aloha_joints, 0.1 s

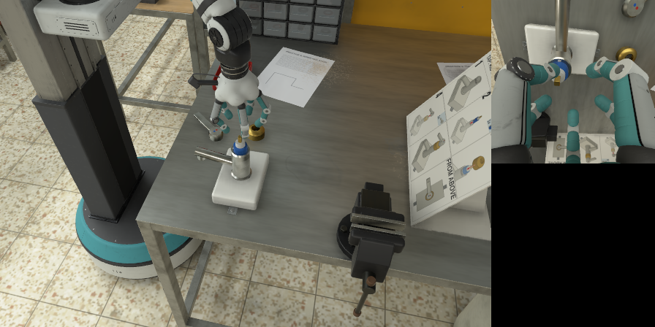R joints 29 40 92 5 46 -75, 585 -275 204, 5 4 -100, 74 67 6, 65, tips 0 -41 147, 38 -13 147, 24 33 146, -24 33 147, -39 -12 147. Torso joints 869. Base. Camera 787 -995 878, -17 65 -74, 97 24 -2
[0.508, 0.706, 1.601, 0.080, 0.810, -1.303, 0.41, 0.000, -0.041, 0.147, 0.038, -0.013, 0.147, 0.024, 0.033, 0.146, -0.024, 0.033, 0.147, -0.039, -0.012, 0.147, 0.869, 0.000, 0.000, 0.000]

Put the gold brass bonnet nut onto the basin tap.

[0.442, 0.663, 1.677, 0.075, 0.773, -1.394, 0.42, 0.000, -0.041, 0.147, 0.039, -0.013, 0.147, 0.024, 0.033, 0.147, -0.024, 0.033, 0.147, -0.039, -0.012, 0.147, 0.869, 0.000, 0.000, 0.000]
